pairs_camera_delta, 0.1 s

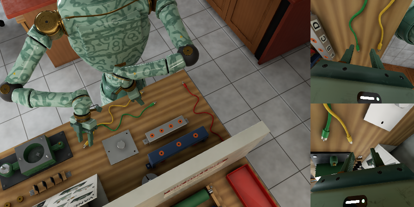R -310 168 1162, -4 87 50, 88 26 -39, 48. L -74 -25 1268, 33 45 83, -31 -78 54, 48. Base. Camera 1185, -2 -46 -89

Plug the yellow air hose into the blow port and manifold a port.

R: position x=-9 y=+0 z=+14 rotation rx=+2.4 ry=-5.2 rz=+3.2 | L: position x=-11 y=-23 z=+22 rotation rx=+6.7 ry=+3.0 rz=-5.6 | base forward=+0 left=+0 turn_left=+0.0
